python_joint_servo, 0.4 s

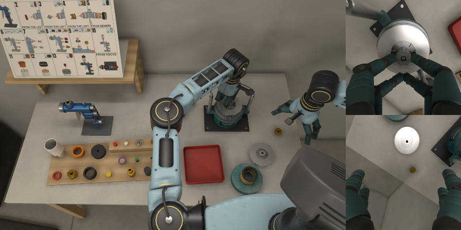R joints 105 52 -95 117 101 -91 28, 412 -169 215, 0 0 -100, 79 61 0, 112, tips 19 -72 128, 19 72 127, -19 72 128, -19 -72 128. L joints 92 10 -95 60 -86 87 -165, 563 38 142, 0 0 -100, -82 58 0, 20, tips 19 18 130, 19 -18 131, -19 -5 126, -19 6 126. Torso joints 646. Base. Camera -10 200 1032, 49 5 -87, 2 -100 -4
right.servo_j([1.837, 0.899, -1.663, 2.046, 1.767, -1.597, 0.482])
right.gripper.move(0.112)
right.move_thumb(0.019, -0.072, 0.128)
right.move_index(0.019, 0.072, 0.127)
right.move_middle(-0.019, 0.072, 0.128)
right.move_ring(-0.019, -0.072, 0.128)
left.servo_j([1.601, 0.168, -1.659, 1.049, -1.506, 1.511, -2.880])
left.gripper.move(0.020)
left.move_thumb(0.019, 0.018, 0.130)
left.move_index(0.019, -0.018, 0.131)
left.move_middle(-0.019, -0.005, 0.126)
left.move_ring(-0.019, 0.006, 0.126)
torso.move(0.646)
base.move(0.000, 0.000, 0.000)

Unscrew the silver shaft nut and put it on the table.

right.servo_j([1.835, 0.897, -1.665, 2.045, 1.763, -1.594, 0.483])
right.gripper.move(0.111)
right.move_ring(-0.019, -0.072, 0.127)
left.servo_j([1.616, 0.208, -1.684, 1.136, -1.489, 1.495, -2.187])
left.gripper.move(0.005)
left.move_thumb(0.019, -0.009, 0.117)
left.move_index(0.019, 0.020, 0.107)
left.move_middle(-0.019, 0.019, 0.110)
left.move_ring(-0.019, -0.019, 0.110)
torso.move(0.647)
